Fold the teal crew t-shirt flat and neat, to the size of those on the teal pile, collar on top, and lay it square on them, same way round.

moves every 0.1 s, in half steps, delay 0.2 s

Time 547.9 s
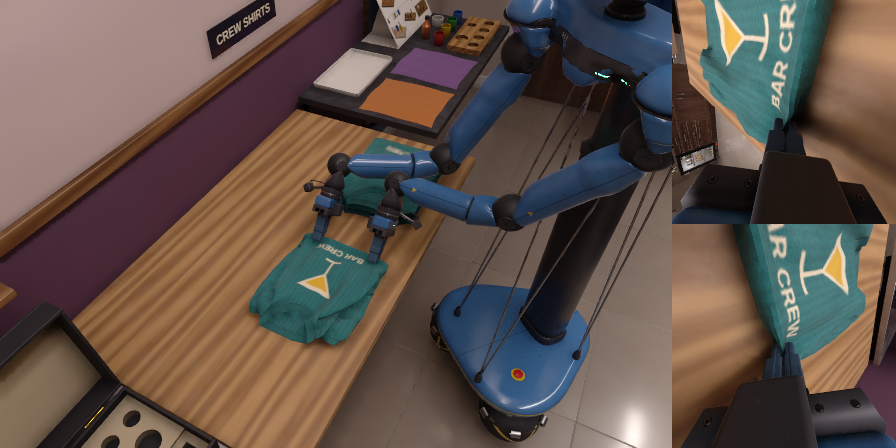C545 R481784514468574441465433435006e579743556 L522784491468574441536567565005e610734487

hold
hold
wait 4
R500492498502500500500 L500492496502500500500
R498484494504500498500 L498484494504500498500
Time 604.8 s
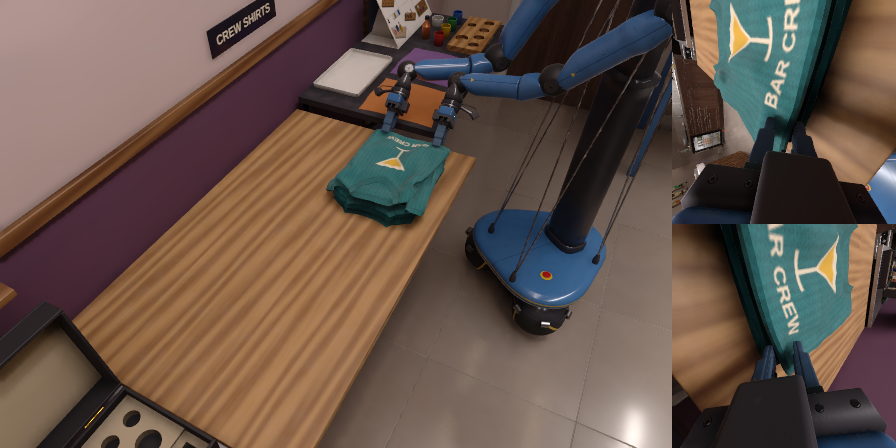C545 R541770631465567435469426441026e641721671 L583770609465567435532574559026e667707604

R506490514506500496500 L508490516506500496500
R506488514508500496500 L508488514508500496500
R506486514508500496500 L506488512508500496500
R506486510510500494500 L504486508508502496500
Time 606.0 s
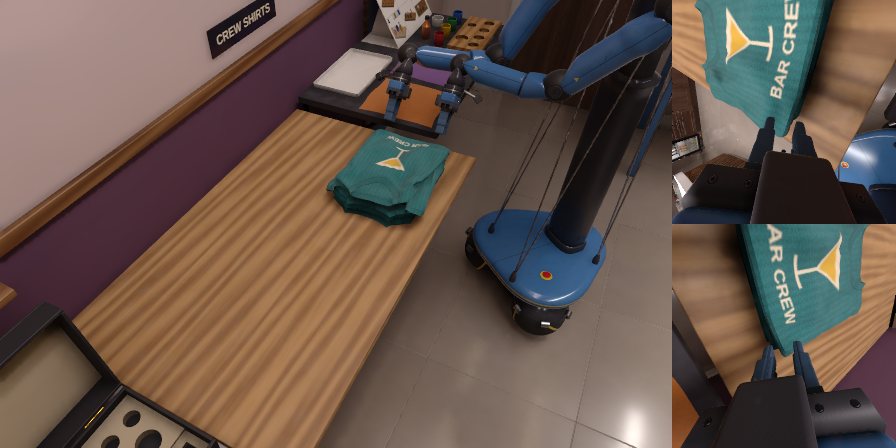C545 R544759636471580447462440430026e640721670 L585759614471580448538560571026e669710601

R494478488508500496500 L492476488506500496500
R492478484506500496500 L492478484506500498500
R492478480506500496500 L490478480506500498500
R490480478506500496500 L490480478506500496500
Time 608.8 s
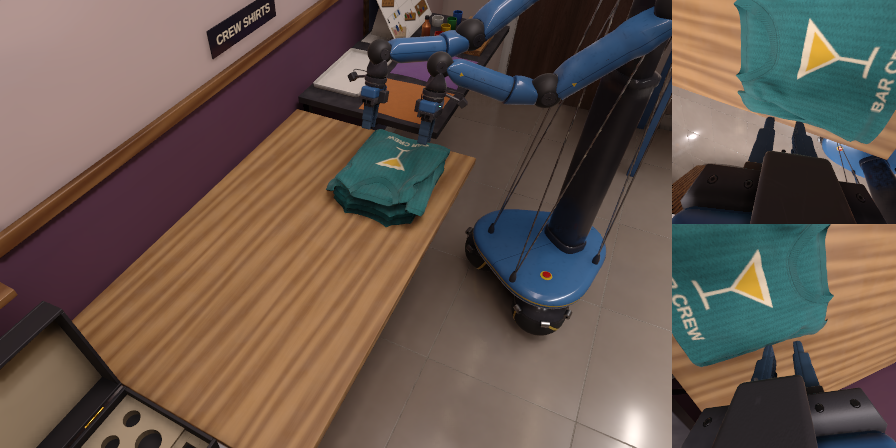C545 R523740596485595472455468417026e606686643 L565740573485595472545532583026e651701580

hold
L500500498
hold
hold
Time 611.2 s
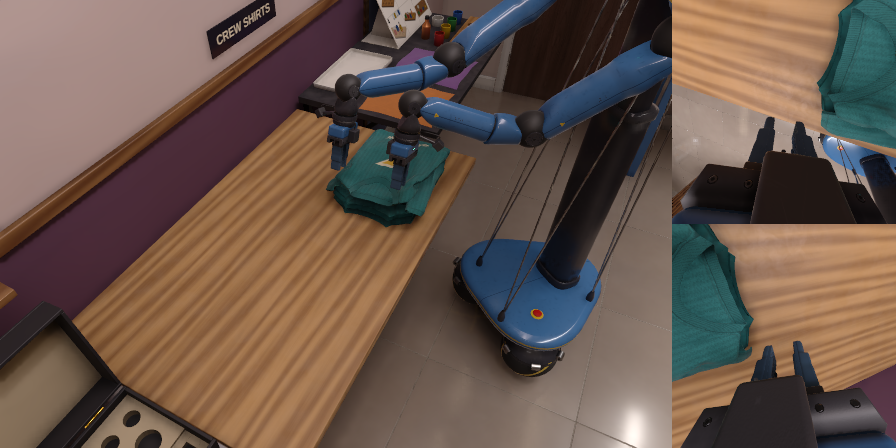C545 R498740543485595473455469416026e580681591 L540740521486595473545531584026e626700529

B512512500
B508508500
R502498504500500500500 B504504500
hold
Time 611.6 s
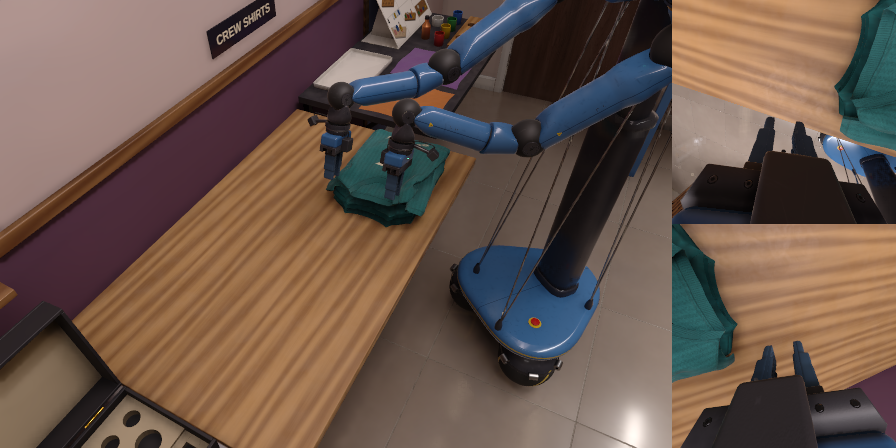C545 R494740534485595473455469416026e576681582 L535740512486595473545531584026e622700520

hold
hold
hold
hold
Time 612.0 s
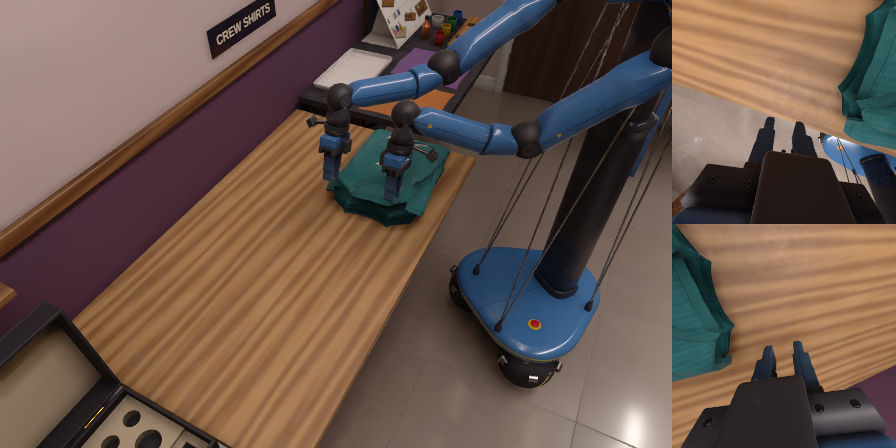C545 R493740533485595473455469416026e575681581 L535740511486595473545531584026e621700518

R506496504500502500500 L512502502506496500510
R514492510498504502500 L524500508512492502500
R520490516498506502500 L530500512516490504500
R524488518498508502500 L534500514516490502500
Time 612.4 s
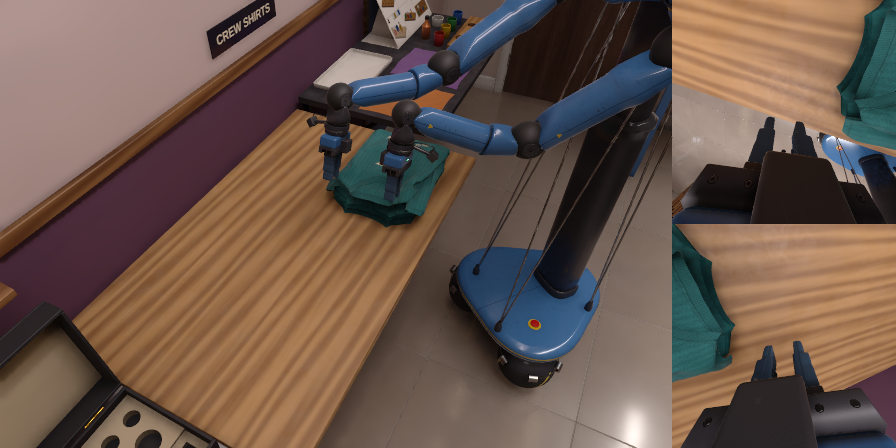C545 R494739533485595473455469416026e576682581 L536740511486596474544529585026e622700518

R524488518498508502500 L536500514518488502500
R524490516498506502500 L538502514520486504500
R526490518498508502500 L540504514522486502500
R528488520498508502500 L542502516524486502500
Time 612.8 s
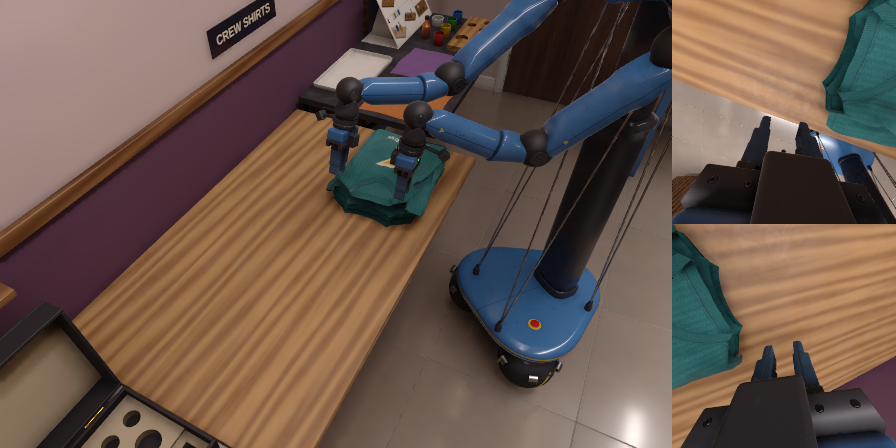C545 R498737537482594472451467420026e582693584 L543740514485598485536519591036e628706516

R530486522496508502500 L546502518524484504500
R532484524496510502500 L548502518524482504500
R534484526496510502500 L550502518526482504500
R532486526498510502500 L550502520528484504500
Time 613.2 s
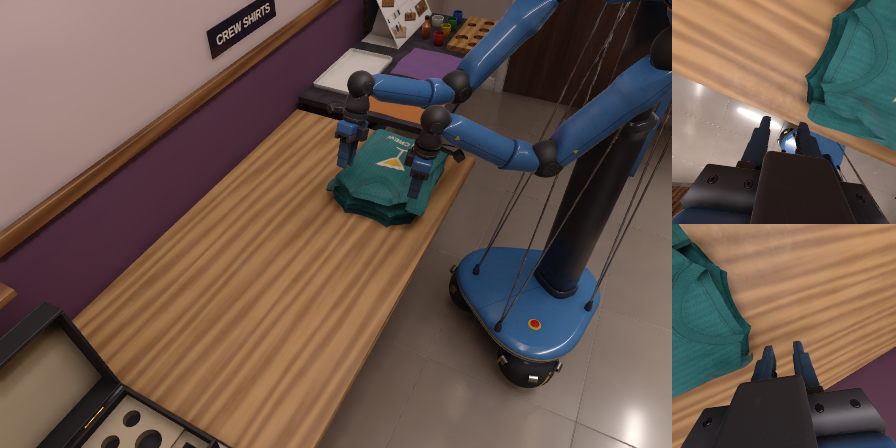C545 R504734542478593471447464424026e589701588 L552741517483599501525503597036e636713514

R534486526498512502500 L552500520530482504500
R534484526496512502500 L554500520530480504500
R536484528496510502500 L554500520530482504500
R538484528496510502500 L554500520530482504500
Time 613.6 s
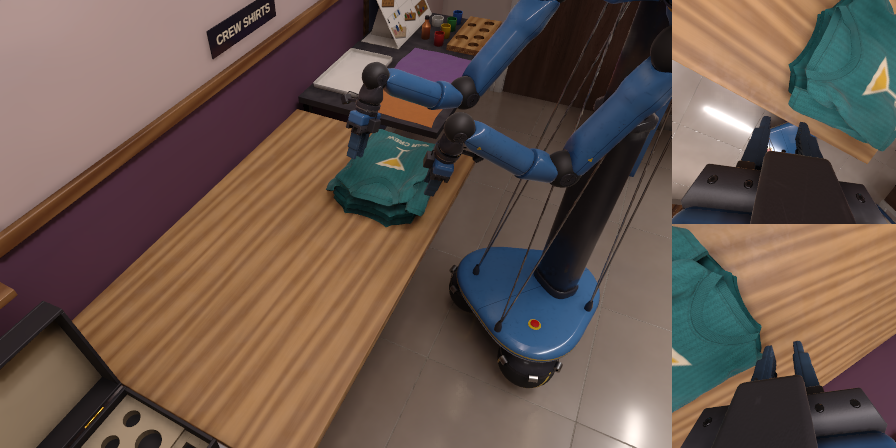C545 R512731547474592471441461429026e596709591 L564741522478596519511483598036e648720511

R538484528498512502500 L556500520530480504500
R536482528498512502500 L556500522532480504500
R536482528496512502500 L554498520532480504500
R536484528496512502500 L554498518530480504500
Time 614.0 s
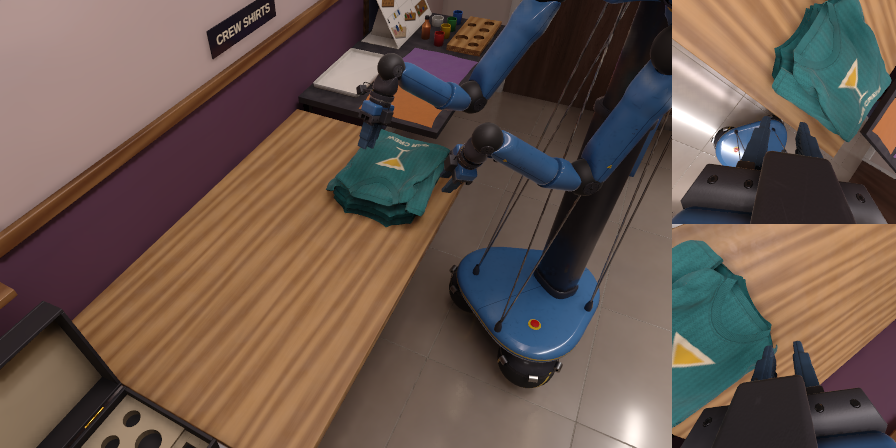C545 R520727554469591471436458436026e603714595 L576741526471588537498461592036e664726510

R536484528496512502500 L554498518530482506500
R536484528498510502500 L552500520530482506500
R534484528498510502500 L550500518528482504500
R534484526496510504500 L550498516528482504500
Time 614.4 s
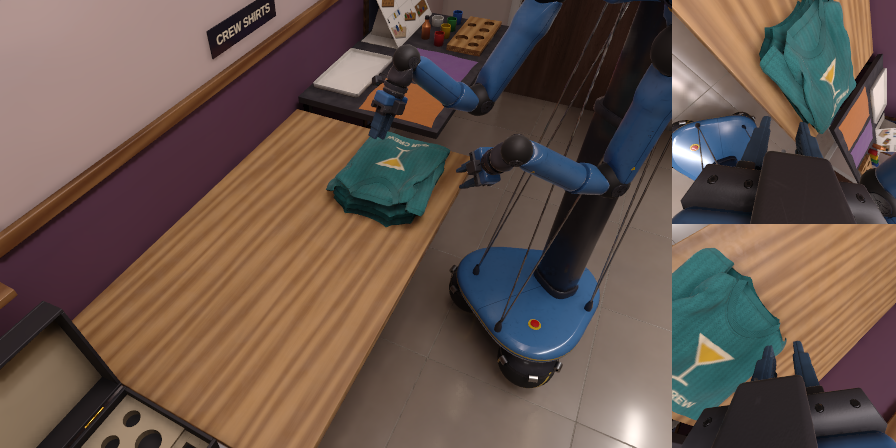C545 R528723560464589471431454444026e610719598 L588740530461577551487440579036e683729511

R532486524496510502500 L548498516528482504500
R530486524498510502500 L546498516526484504500
R528486524498510502500 L544496514524484504500
R528488522498510502500 L540496512522484504500
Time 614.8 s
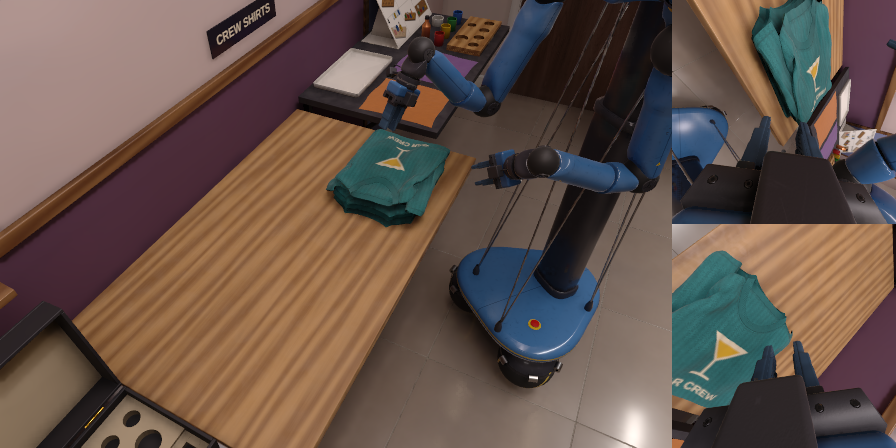C545 R536720566460587472428451450026e616722601 L599740534451563560478424562036e702728515

R526488520498508502500 L538498510522486504500
R526488520498508502500 L536498510522486504500
R522490518498508502500 L534498510520488504500
R520492516498506500500 L530498510516490504500
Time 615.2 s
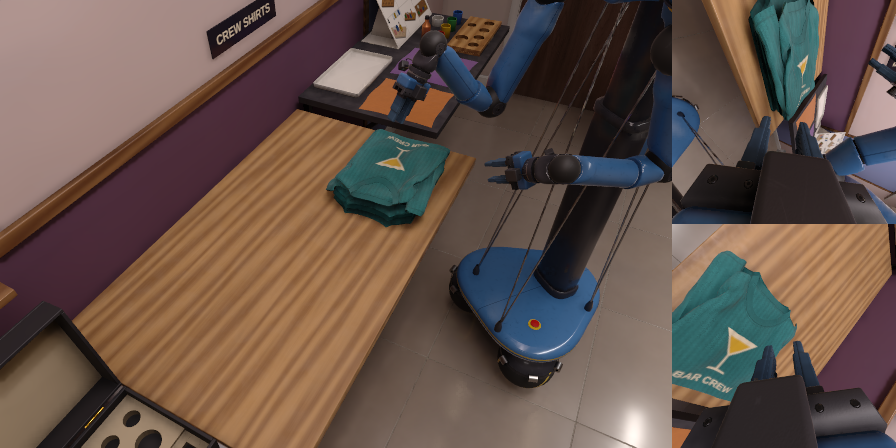C545 R542717571456586474426449456026e621724603 L609739537442550564474414544036e719723520

R518492514498504500500 L526500508514490502500
R516492512498504502500 L524500506514492502500
R510496506 L514500504508496502500
R504498502500502500500 L504500502502498500500
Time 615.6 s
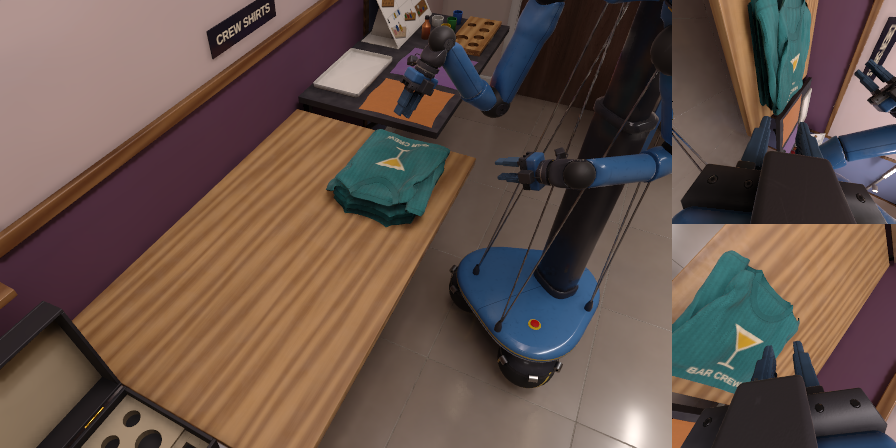C545 R547715574454585474424447461026e624725605 L615739539435540565473408530036e730718525

hold
hold
hold
hold
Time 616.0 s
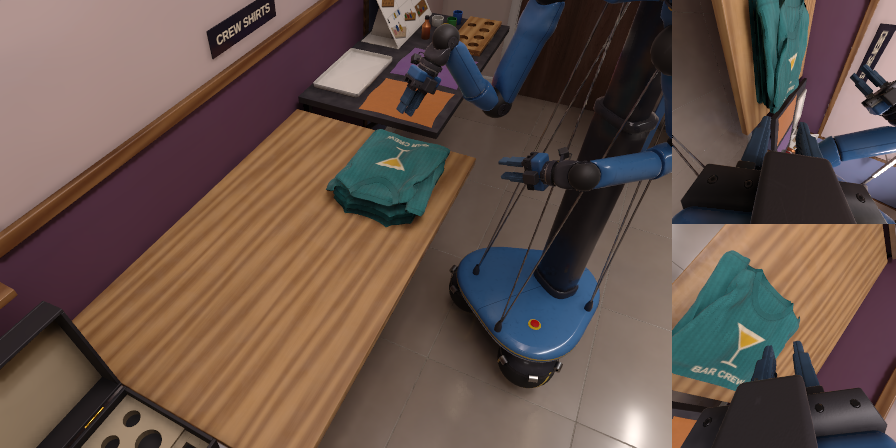C545 R548714575453585475424447463026e625725605 L617739539433538564473407526036e732716526

B501502498
B504507491
B508514482
B512521474
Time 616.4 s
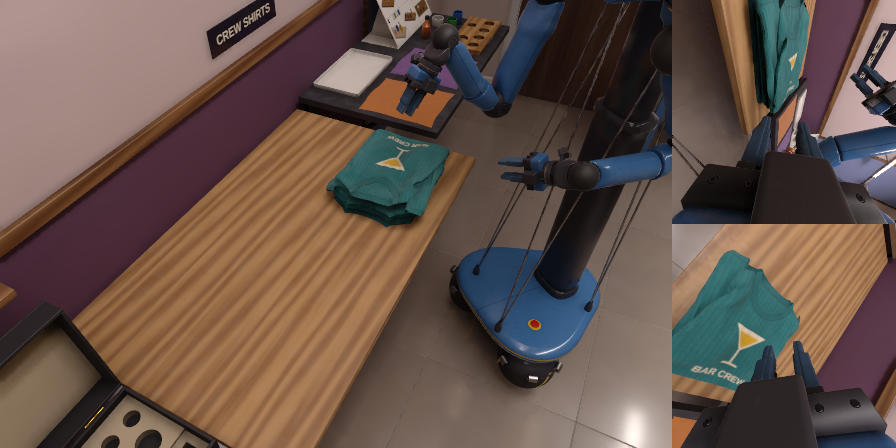C545 R548714576453585475424447463026e625725605 L617739539434538565473407526036e732716526

B516528465
B520534456
R498500496 B524540449
B527545443
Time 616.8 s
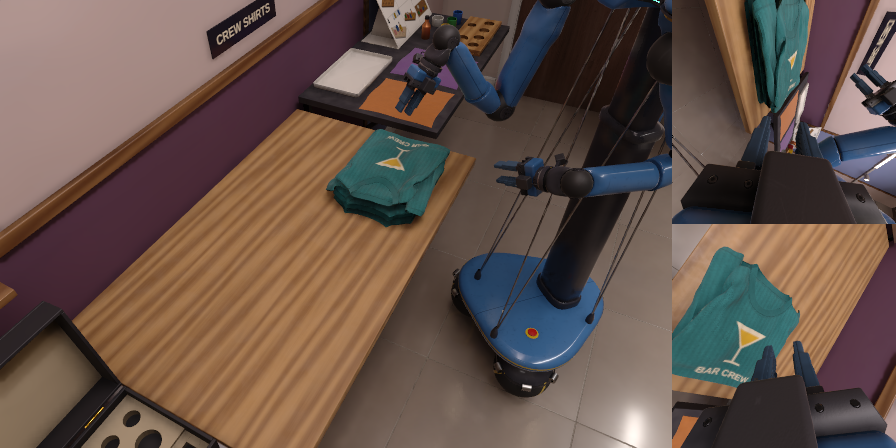C545 R547714577451585479421447470026e626725600 L612739534440538571476407529036e727716512

B530549437
B532552432
B534555428
B536557426
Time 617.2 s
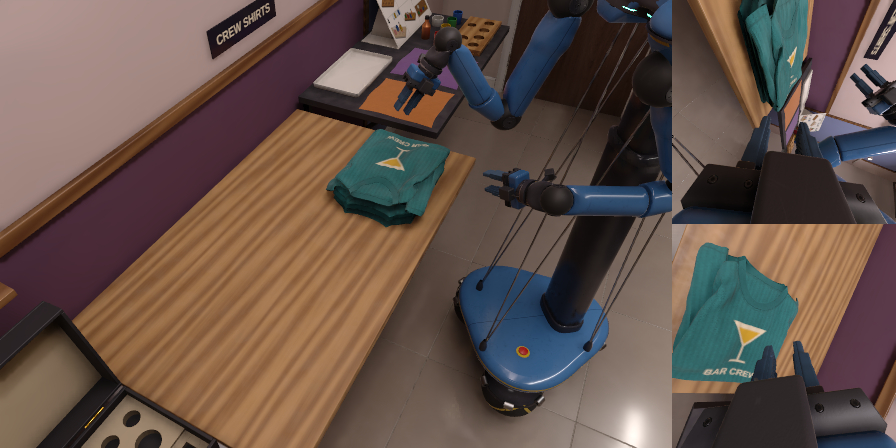C545 R546714579448585489417447485026e628725587 L602739525454538580482407533036e712716484

B537558425
B537558424
B536557425
B535556427
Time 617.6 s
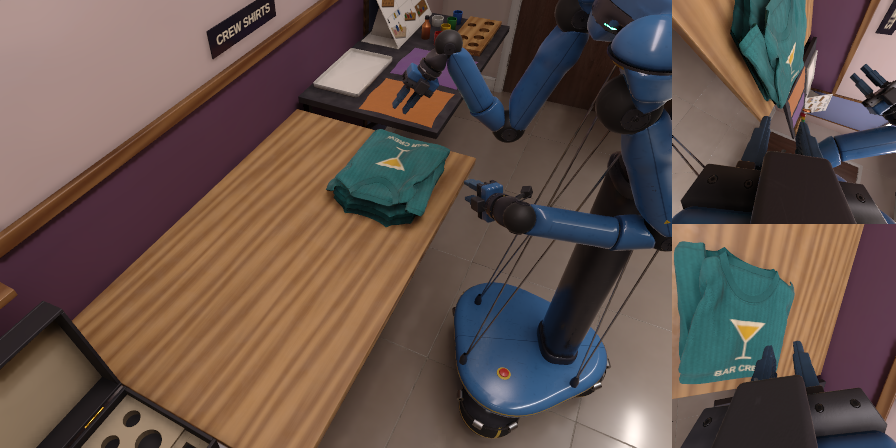C545 R545714581447585501415447505026e626725571 L587739516474537589490407536036e685716451

B533553431
B531550435
B528546441
B525541446
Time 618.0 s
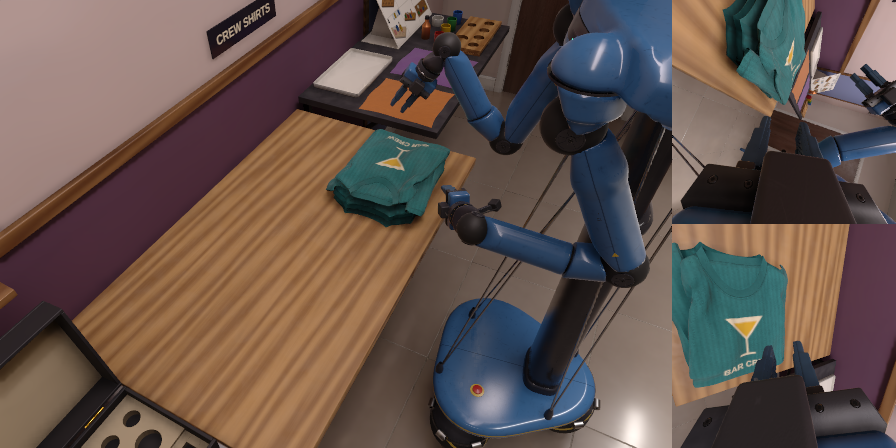C545 R544714584448585513419447523026e622725556 L571739511494537593498407537036e651716426

B521536454
B517530462
B513524470
B509517478
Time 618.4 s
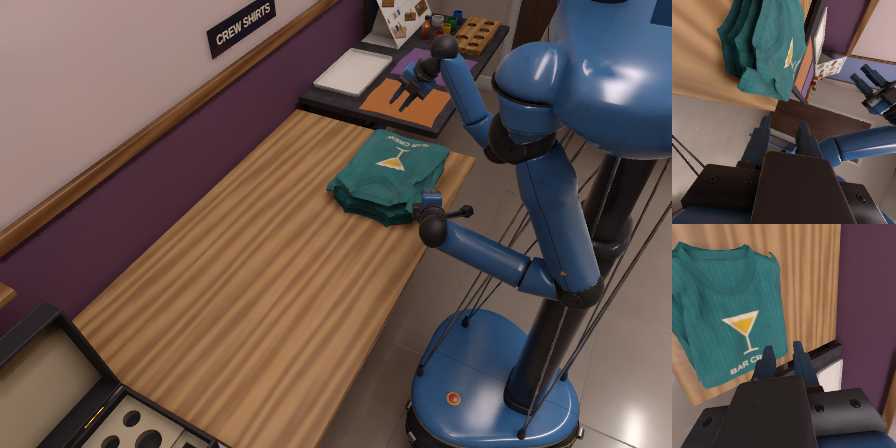C545 R543714587451585521423447536026e616725546 L559739510509537592503407537036e623716413

B505509488
hold
hold
hold
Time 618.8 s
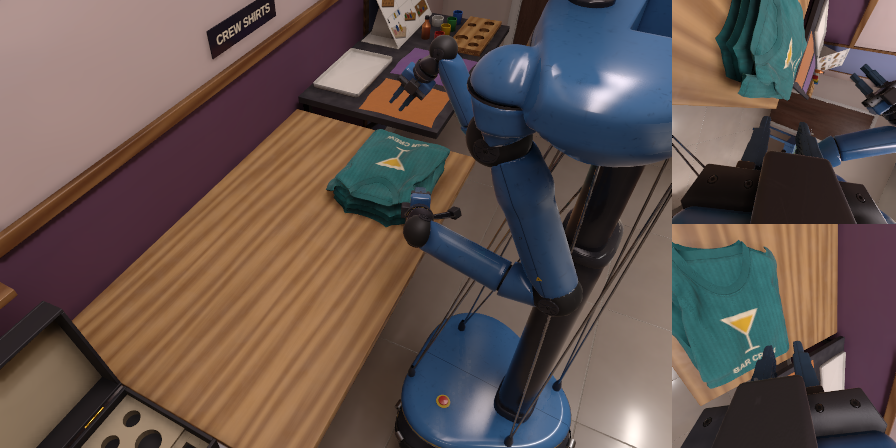C545 R544714587452585523425447540026e613725542 L554739510514537592506407537036e611716409

hold
hold
hold
hold
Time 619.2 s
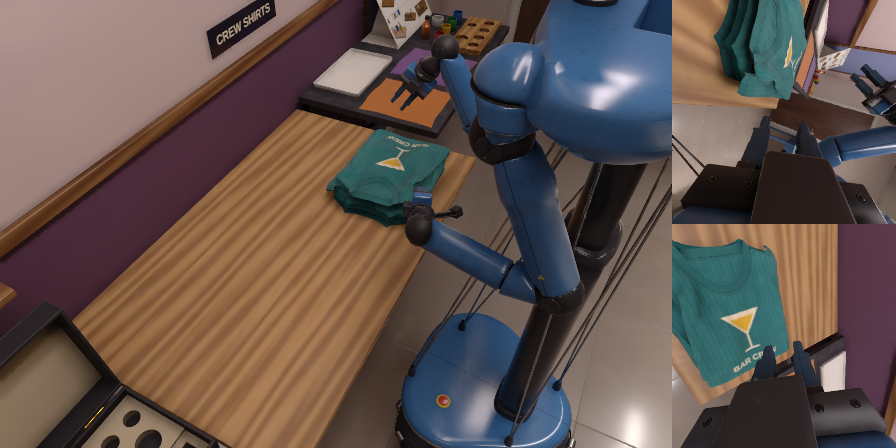C545 R545714588452585523425447540026e613725542 L555739511514538592506407537036e611716409

hold
hold
R502502500 L502502500
R500512500e500512500 L500512500e500512500
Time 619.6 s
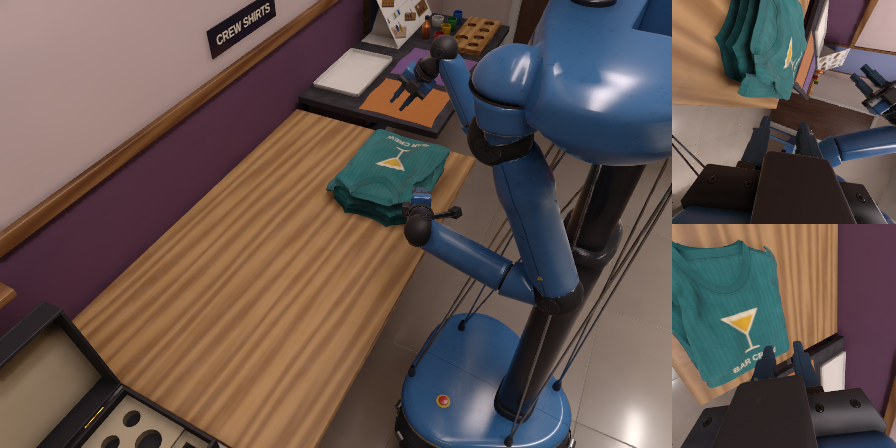C545 R544714588452585523425447540026e613725542 L555739510514538592506407537036e611716409

R498526500e498528502 L498526500e500528500
R498538500e500538500 L498538500e500540500
R500548500e506542496 L500548500e500540500
R502548500e506542496 L500548500e500540500
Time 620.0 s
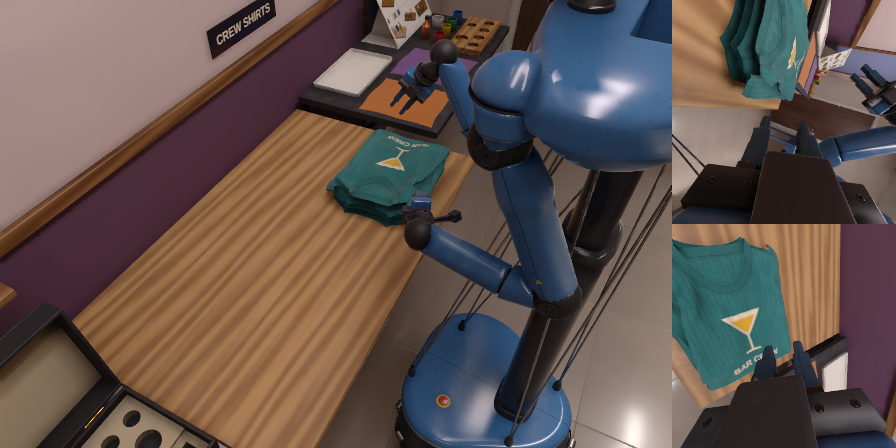C545 R544719588452585523425447540026e613728542 L555744510514538592506407537036e611719409

R500542500e502542498 L502542500e500540500
R500540500e502540500 L500542500e500540500
R500538500e500540500 L500538500e500540500
R500538500e498540500 L500536500e500540500
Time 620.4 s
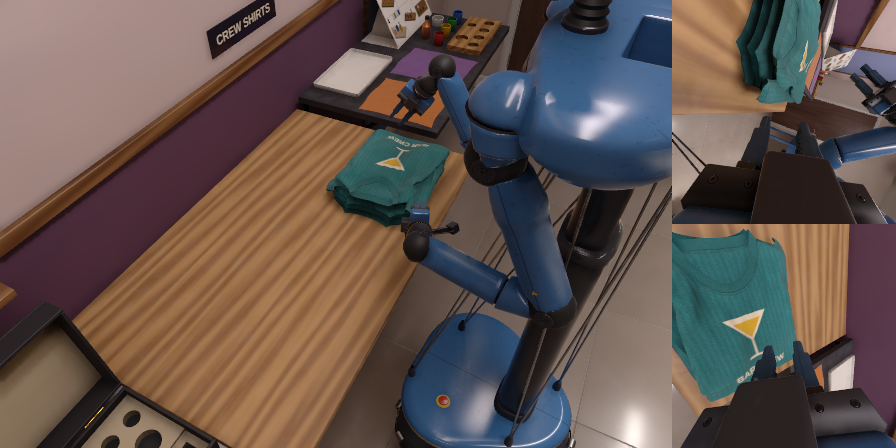C545 R544729588452585523425447540026e614738541 L555754510514538592506407537036e611728409

R500538500e498540500 L500538500e500540500
R500536500e498540500 L500538500e500540500
R500530500e494538504 L500530500e500540500
R500518500e492528506 L500516500e502530500
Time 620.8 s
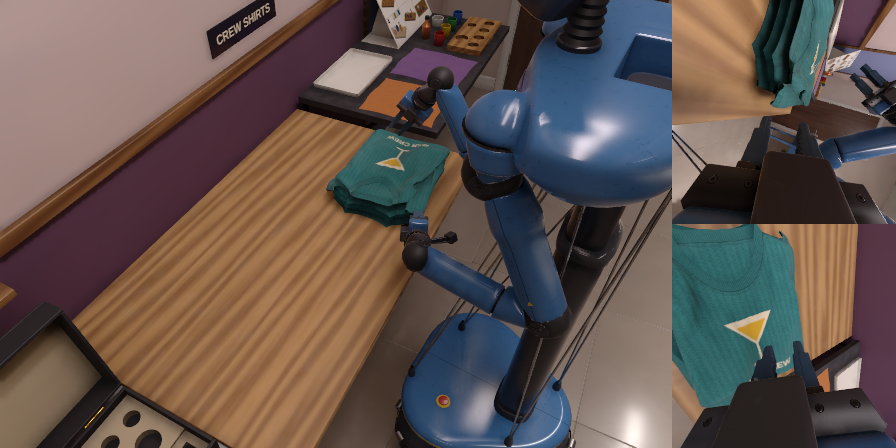C545 R544738588452585523425447540026e614747541 L555763510514538592506407537036e611737409

R500504500
hold
hold
hold
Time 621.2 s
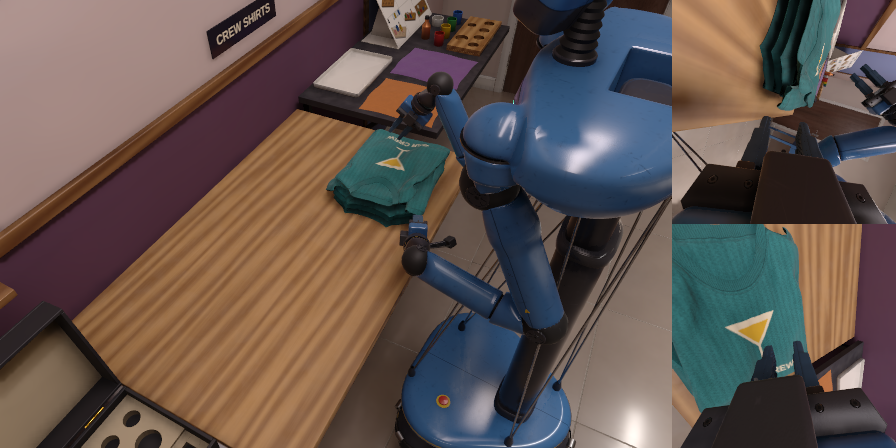C545 R544741588452585523425447540026e613752543 L555766511514538592506407537036e611743409

hold
L502506506
L504510514
L504512520
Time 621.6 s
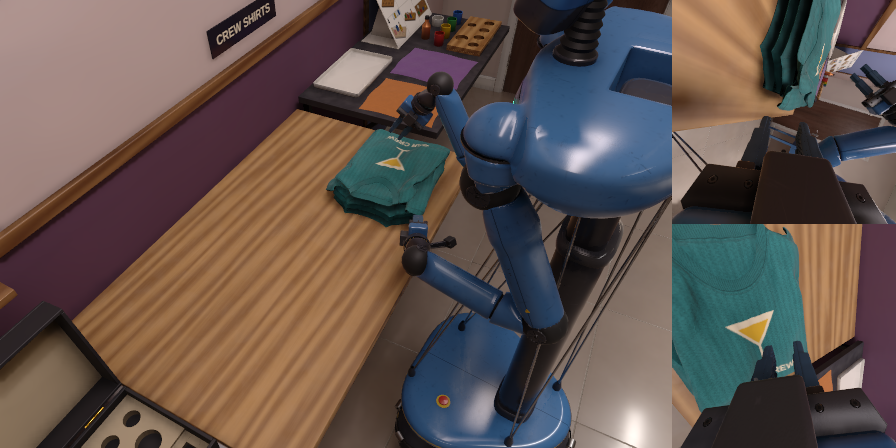C545 R544741588452585523425447540026e613752542 L555766511514538592506407537036e611743409

L506514522
L506518524
L506518528
L506518530
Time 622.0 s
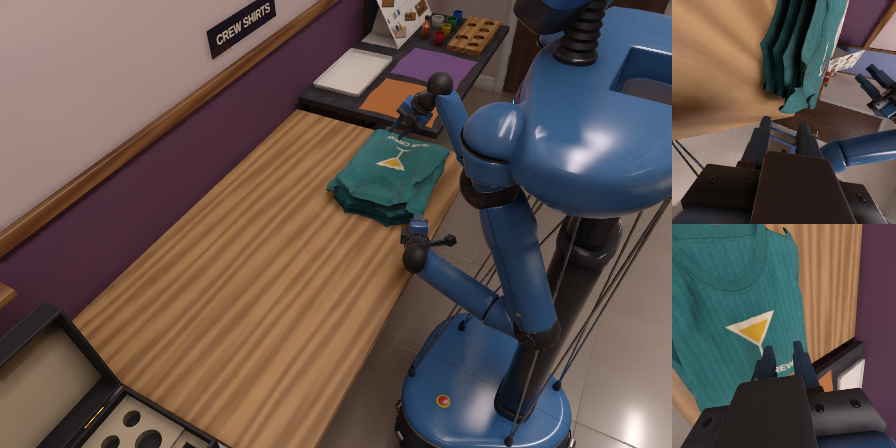C545 R544741588452585523425447540026e613752542 L556769515514538592506407537036e606744406

L506518528
L506516526
L506514522
L506514520
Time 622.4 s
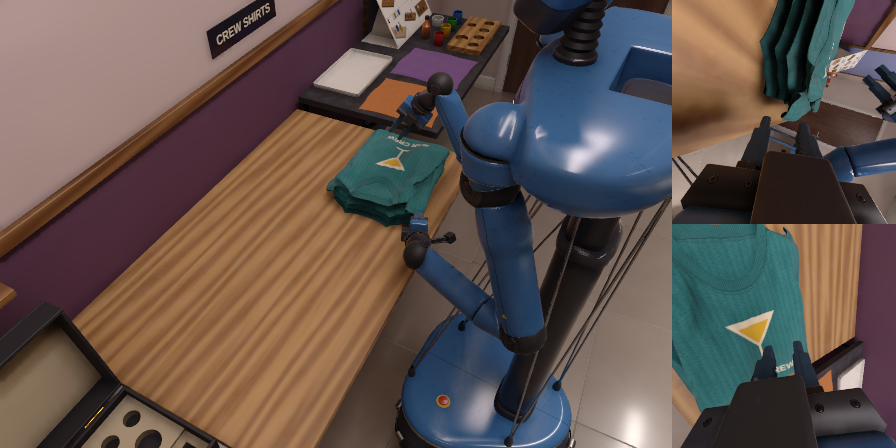C545 R544741588452585523425447540026e613752542 L558773522514537592506407537036e599746405

L504510516
L502504508
hold
hold
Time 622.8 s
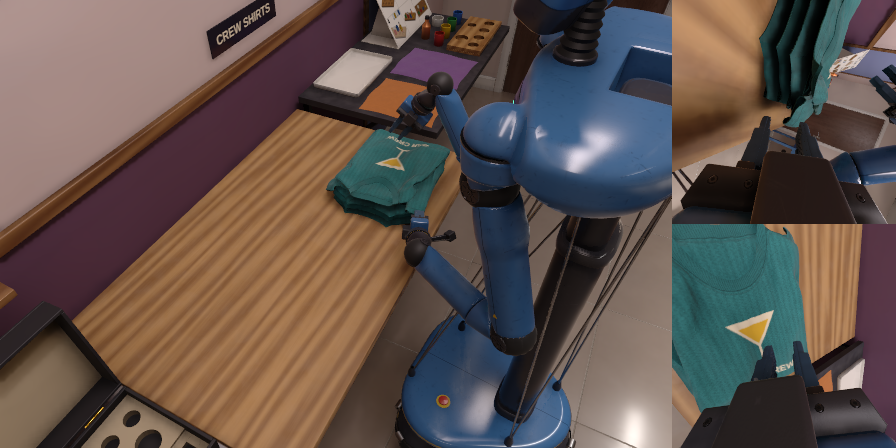C545 R544741588452585523425447540026e613752542 L559776526514537592506407537036e595748405

hold
hold
L500502500
hold
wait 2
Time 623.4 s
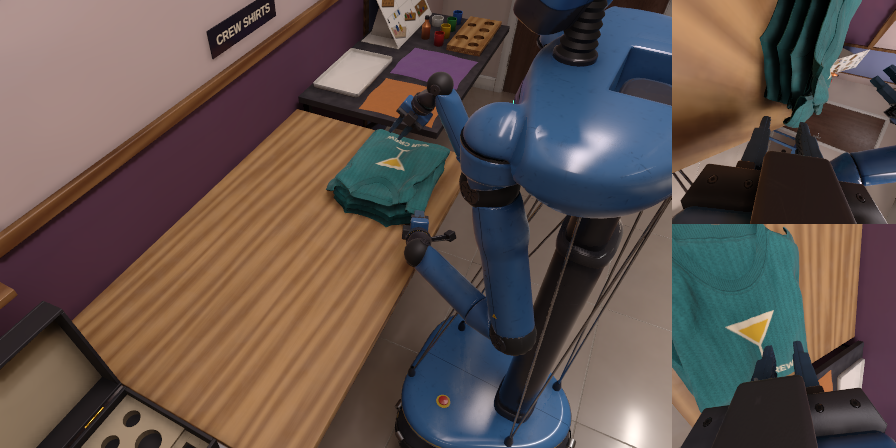C545 R544741588452585523425447540026e613752542 L559776526514538592506407537036e594748406

L500500504
L500500508
L502500512
L502500514
L504498516
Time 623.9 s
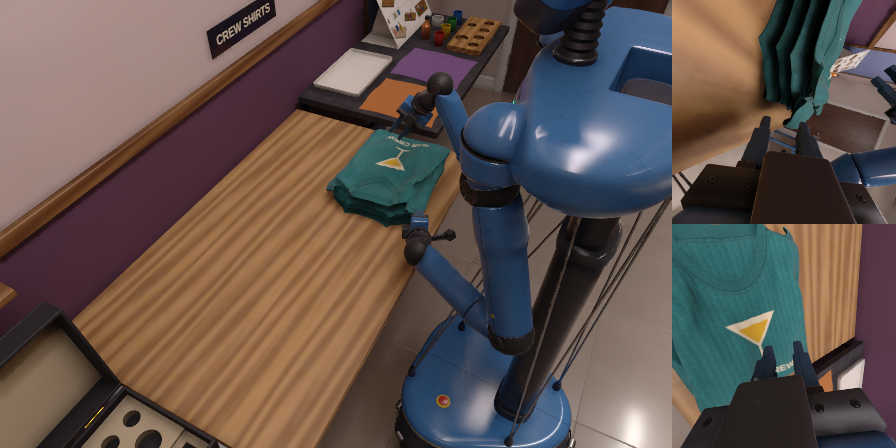C545 R544741588452585523425447540026e613752542 L559776527514538592506407537036e593748406

L504498516
L502500516
L502500516
L502500512
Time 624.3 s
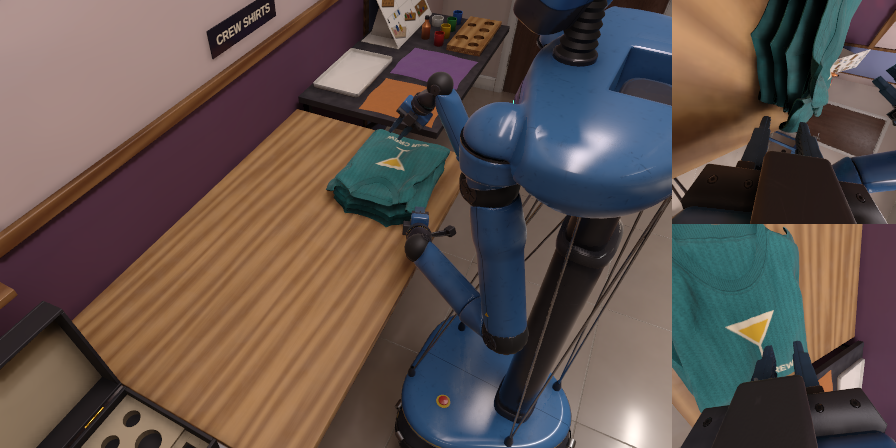C545 R544741588452585523425447540026e613752542 L559776531514538592506407537036e591749407

L502500508
L502500504
hold
hold
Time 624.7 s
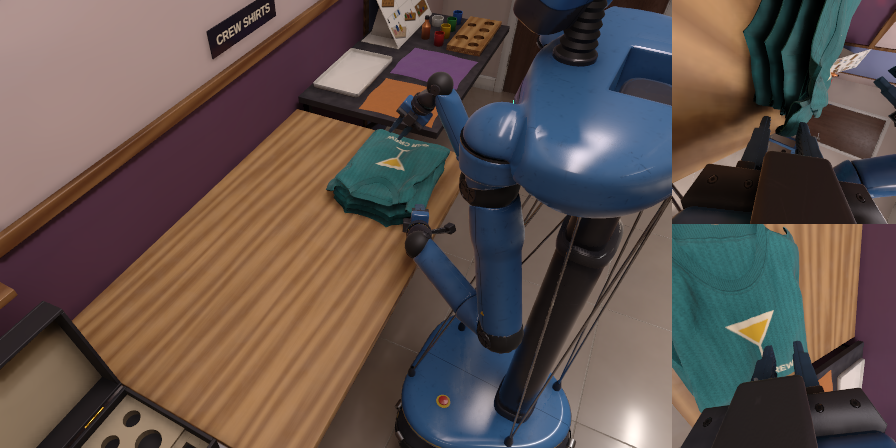C545 R544741588452585523425447540026e613752542 L560776533514538592506407537036e588750408

hold
L500498500500500500464
hold
hold
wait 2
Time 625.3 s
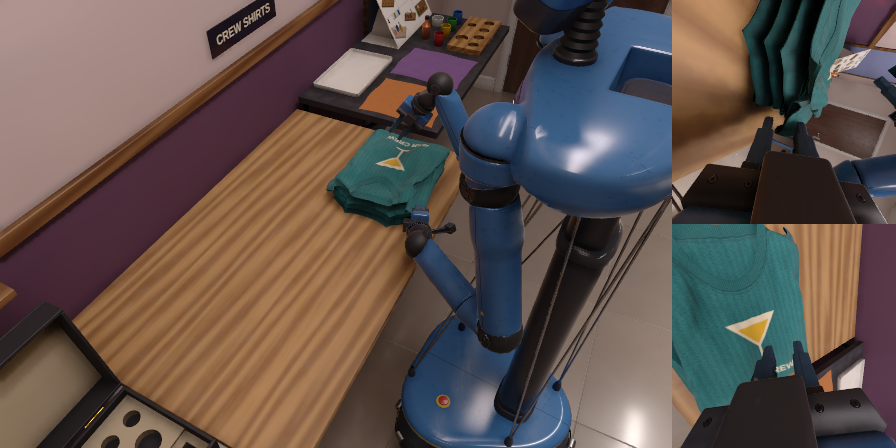C545 R544741588452585523425447540026e613752542 L560776533514538592506407537023e588750408

hold
hold
hold
L498504500
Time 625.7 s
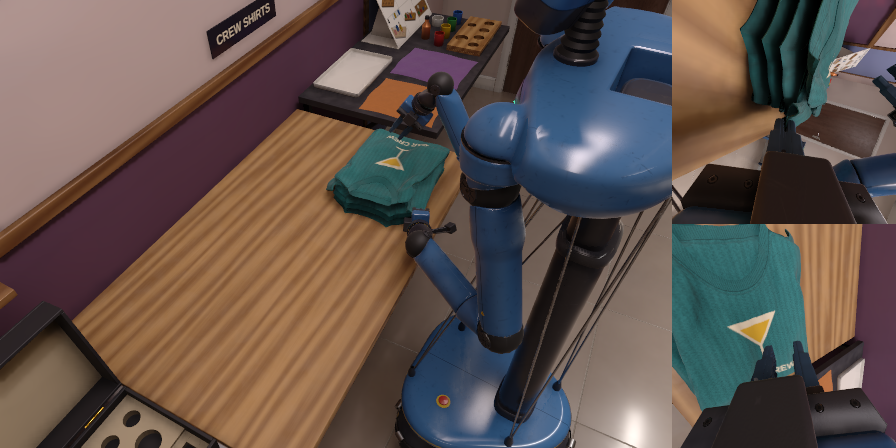C545 R544741588452585523425447540026e613752542 L560775533514537592506407537003e588750408

hold
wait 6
L498500500
L498494500
L498490500
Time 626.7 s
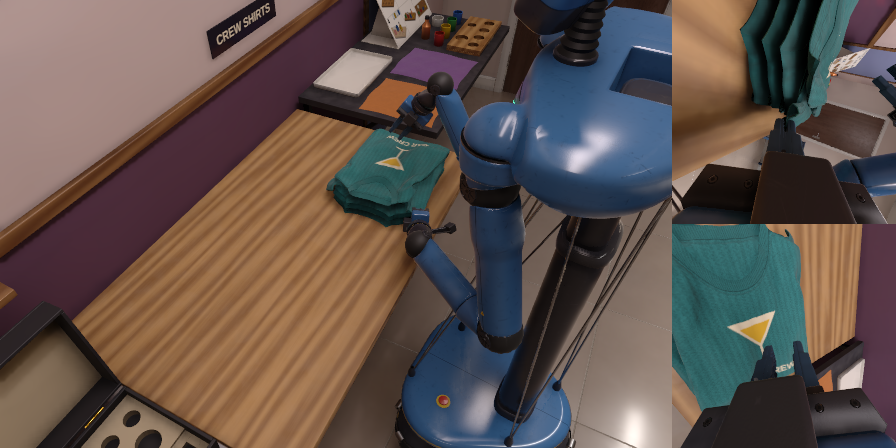C545 R544741588452585523425447540026e613752542 L560775533514537592506407537003e588750408

L498486500500502500500
L498486498
L498488498
L496490500500502500500
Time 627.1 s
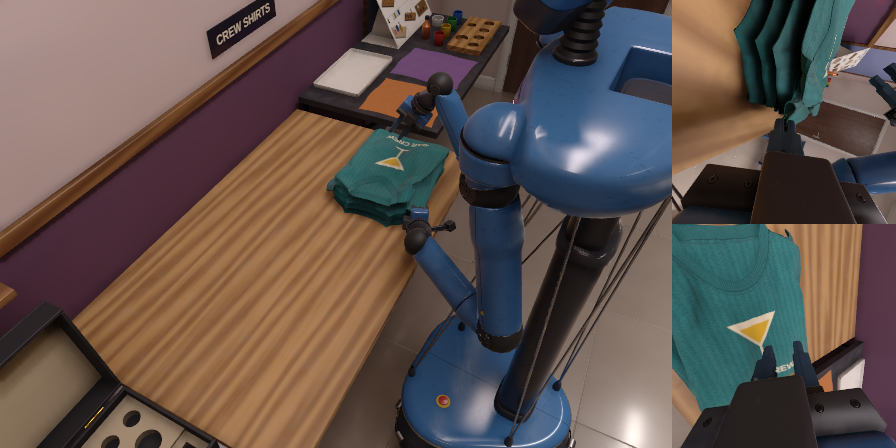C545 R544741588452585523425447540026e613752542 L559773533515537592506407537003e588750409

L492490502500504500500
L490492502500504500500
L488494504500504500500
L486498504
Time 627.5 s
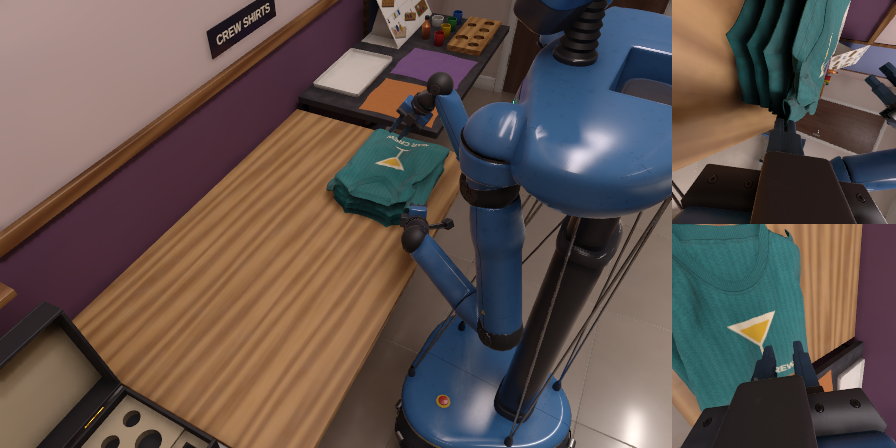C545 R544741588452585523425447540026e613752542 L558771533516537591507407537003e589751410

L486500504500502500500
L488500504500504500500
L490500504
L490500504500502500500
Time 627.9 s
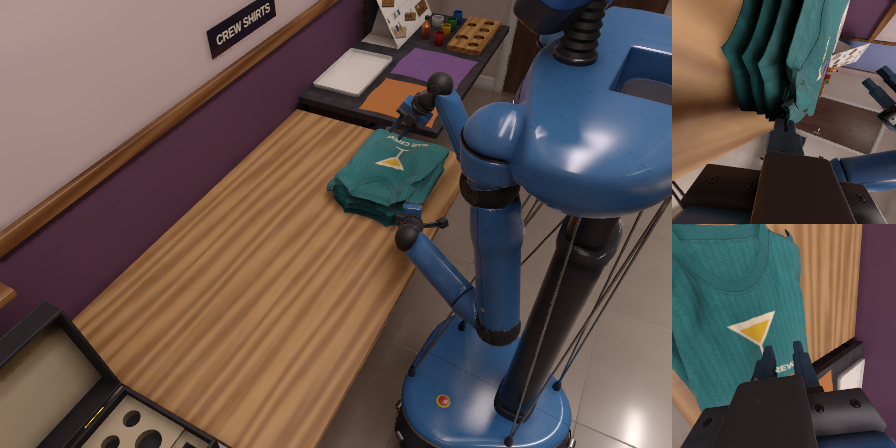C545 R544741588452585523425447540026e613752542 L555771534519537591508407537003e589752414

L490498504500502500500
L492498504500502500500
L494500504500502500500
hold
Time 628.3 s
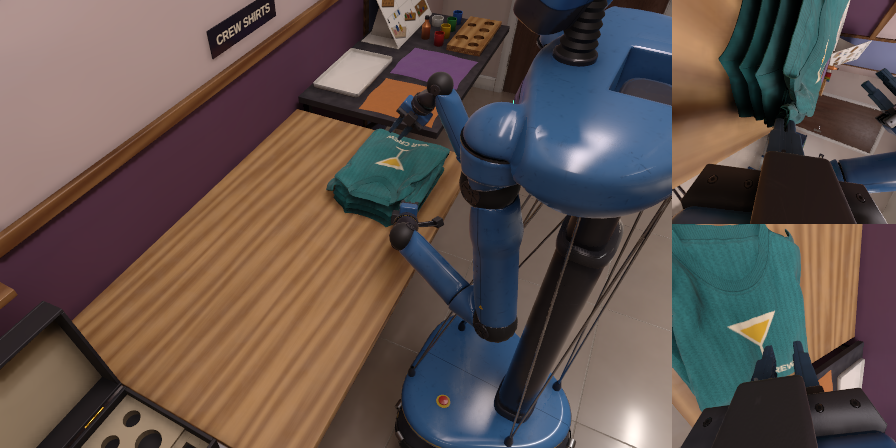C545 R544741588452585523425447540026e613752542 L553770535521537590508407537003e588752417

hold
hold
L498500500500502500500
L494500502
L492500504500502500500
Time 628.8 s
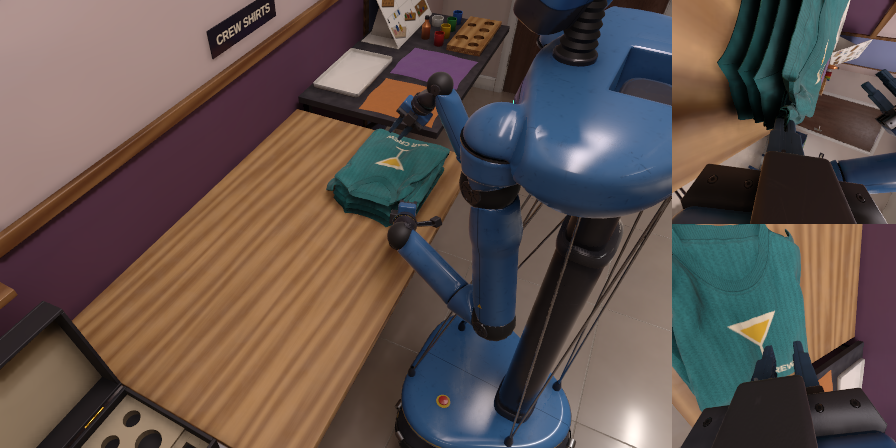C545 R544741588452585523425447540026e613752542 L553771536521537590509407536003e587753418

L492500504500502500500
L492500502500502500500
L494500502500502500500
L498500502500502500500
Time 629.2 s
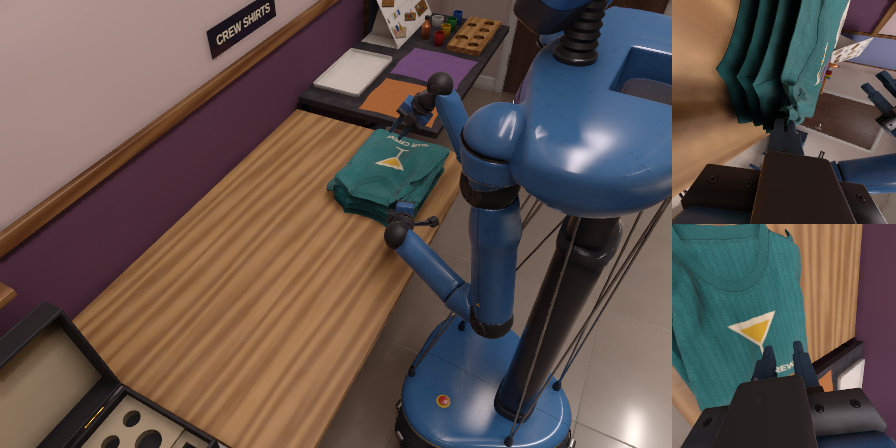C545 R544741588452585523425447540026e613752542 L551771536523537590509407536003e586753420

hold
hold
L500498500500500500511
L500496500
L500494500
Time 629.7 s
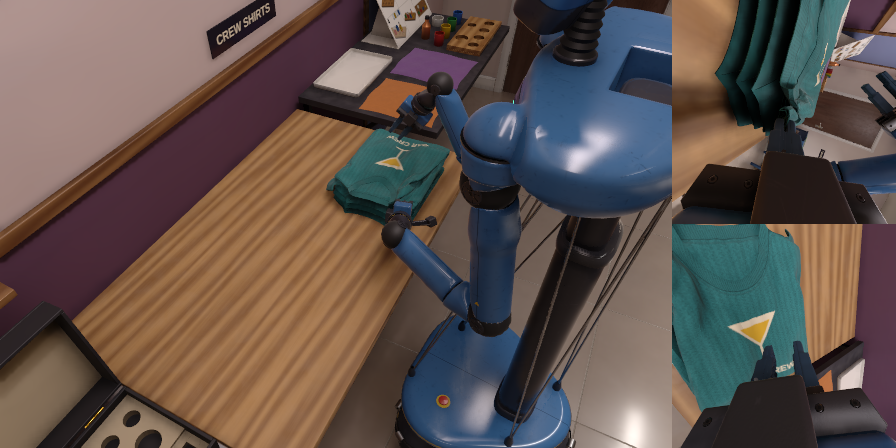C545 R544741588452585523425447540026e613752542 L550771537524537590510407536003e586754422

L500494500
L500494498
L498496496
L498498494
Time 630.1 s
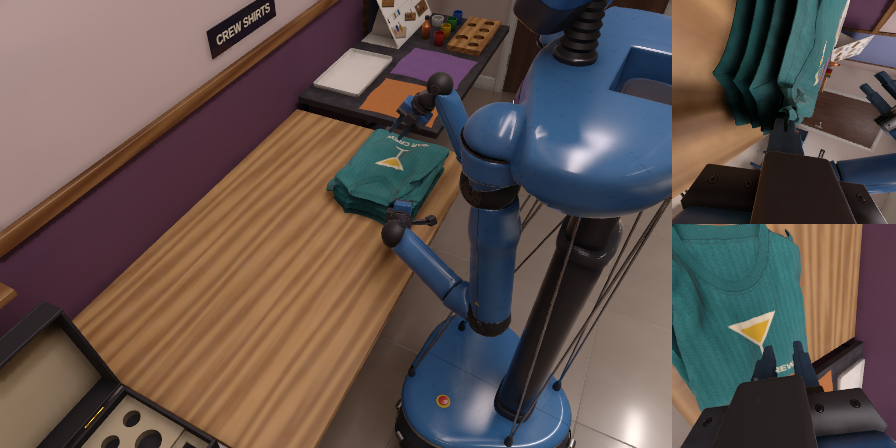C545 R544741588452585523425447540026e613752542 L550770537524537590510407536003e586754422

L498498490
L496498488
L492498486
L492498484
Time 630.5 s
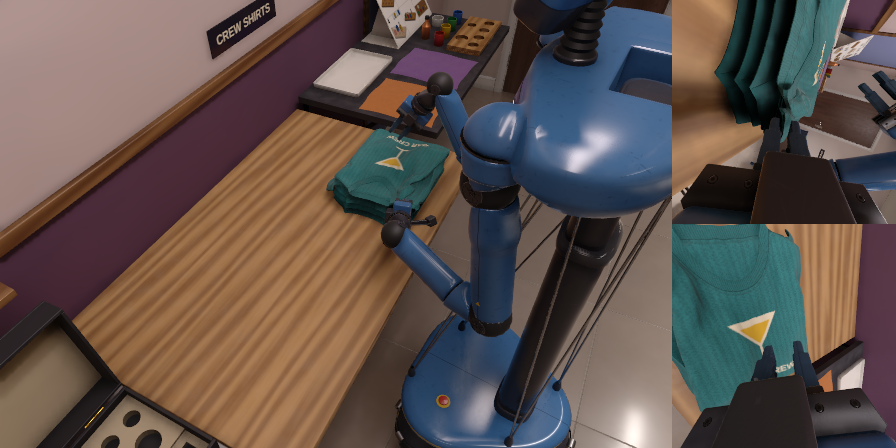C545 R544741588452585523425447540026e613752542 L550769535524537590510407536014e587754421

L492498482
L492496482
L492494482
L492494484
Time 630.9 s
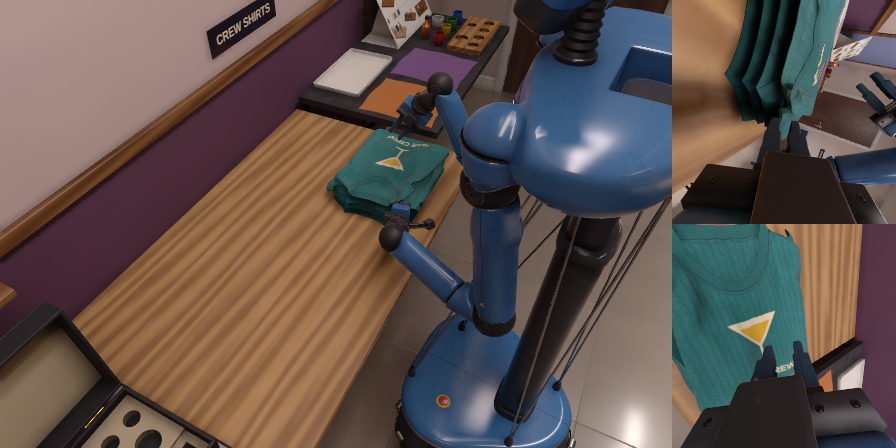C545 R544741588452585523425447540026e613752542 L548769532524537590510407536014e589753421

L494494486
L494494490
L494494492
hold
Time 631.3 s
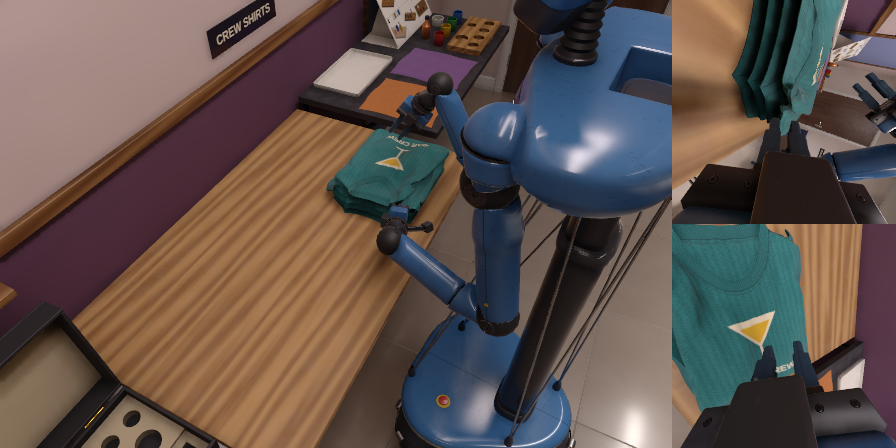C545 R544741588452585523425447540026e613752542 L546768528524537590510407536014e590753421

L500498498
hold
L500500500
L498500500500500500522
L486496498500502500500
L472492496500504500500
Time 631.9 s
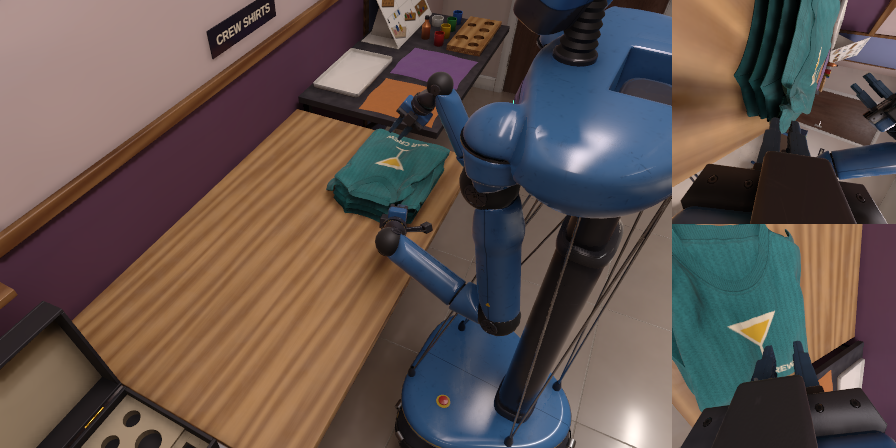C545 R544741588452585523425447540026e613752542 L546767527524537590510407536014e591753421

L462490496500504500500
L456490496500504500500
L452490498500506500500
L450492504500506500500
